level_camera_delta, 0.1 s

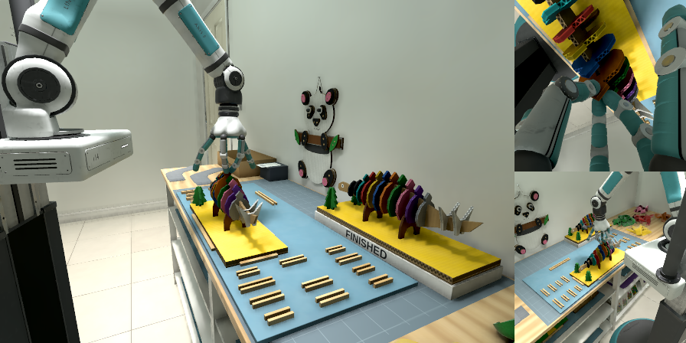R -89 174 810, -3 99 -10, 43 -8 -90, 7, tips 0 -14 147, 95 -31 143, 8 7 147, -7 7 148, -89 -29 145. Base. Camera 371, 0 22 97, 100 1 0

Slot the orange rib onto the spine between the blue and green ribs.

R500487500500500500510t500496499i510496493m502503500r497506499l487496493
